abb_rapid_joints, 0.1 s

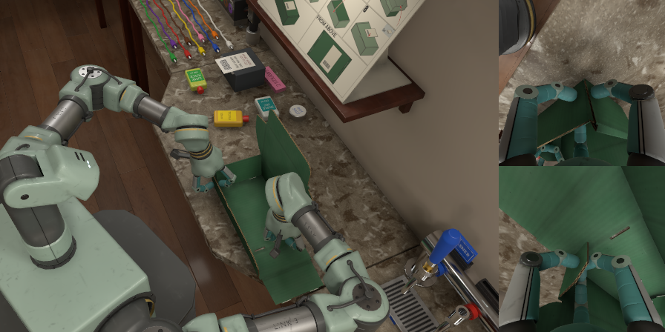R joints 80 31 -87 107 -142 107 134, 501 -117 28, 16 0 -99, 4 100 0, 0, tips 0 -12 130, 2 3 132, -8 3 132. L joints 80 40 -89 114 -138 91 105, 496 133 22, 23 -14 -96, 56 83 1, 22, tips 0 23 131, 15 -8 129, -14 -11 131. Torso joints 314. Base. Camera -51 -444 1075, 48 41 -77, 71 -70 7
T_ROB_R: MoveAbsJ [80.3,31.0,-87.1,107.3,-141.9,107.2,134.2], vmax, fine, tool0;
T_ROB_R: g_MoveTo 0.1;
T_ROB_R: Set_thumb [0.0,-12.5,129.6];
T_ROB_R: Set_index [2.1,2.8,132.1];
T_ROB_R: Set_middle [-7.6,2.7,131.9];
T_ROB_L: MoveAbsJ [79.6,39.5,-89.0,114.1,-138.0,91.4,104.9], vmax, fine, tool0;
T_ROB_L: g_MoveTo 22.3;
T_ROB_L: Set_thumb [0.0,23.0,131.2];
T_ROB_L: Set_index [14.7,-8.4,128.8];
T_ROB_L: Set_middle [-13.5,-11.2,130.6];
Set_torso [314.5];
Set_base [0.0,0.0,0.0];

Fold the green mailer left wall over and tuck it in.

T_ROB_R: MoveAbsJ [79.5,30.9,-87.4,106.8,-141.9,106.7,134.0], vmax, fine, tool0;
T_ROB_R: g_MoveTo 13.0;
T_ROB_R: Set_thumb [0.0,3.0,120.2];
T_ROB_R: Set_index [-18.7,-11.1,107.9];
T_ROB_R: Set_middle [17.4,-10.2,108.9];
T_ROB_L: MoveAbsJ [79.6,39.2,-89.0,114.0,-138.0,91.4,104.8], vmax, fine, tool0;
T_ROB_L: g_MoveTo 19.8;
T_ROB_L: Set_thumb [0.0,21.0,130.6];
T_ROB_L: Set_index [14.7,-8.5,130.8];
T_ROB_L: Set_middle [-15.5,-9.5,131.2];
Set_base [0.1,0.0,0.0];
